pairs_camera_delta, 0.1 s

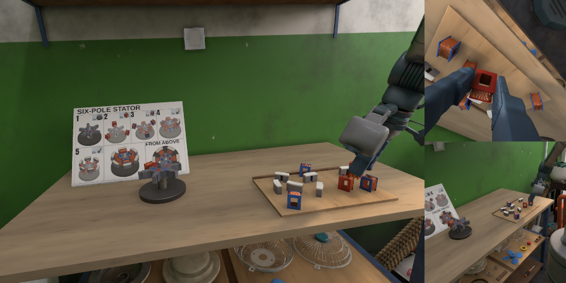R 372 72 571, -15 84 52, -81 20 -56, 32. Base. Camera 344, -5 -96 -27

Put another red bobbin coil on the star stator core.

position x=-12 y=-2 z=+4 rotation rx=+0.9 ry=-1.7 rz=-1.5 grip=-32 | base forward=+0 left=+0 turn_left=+0.0
